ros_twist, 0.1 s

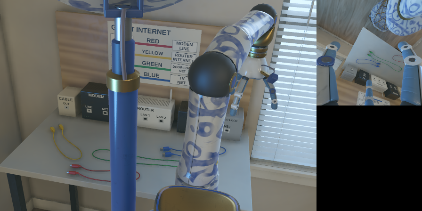R 355 -122 390, 0 0 -100, 0 100 0, 142, tips 0 -82 147, 71 41 147, -71 41 147. Base. Camera -585 12 848, 87 12 -47, 16 -99 4

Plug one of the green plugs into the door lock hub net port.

twist: {linear: {x: 0.000, y: 0.000, z: 0.000}, angular: {x: 0.00, y: 0.00, z: 0.00}}
gripper: {position: 0.142}
thumb: {thumb_x: 0.000, thumb_y: 0.000, thumb_z: 0.000}
index: {index_x: 0.000, index_y: 0.000, index_z: 0.000}
middle: {middle_x: 0.000, middle_y: 0.000, middle_z: 0.000}
cmd_vel: {linear: {x: 0.013, y: 0.127}, angular: {z: 0.00}}
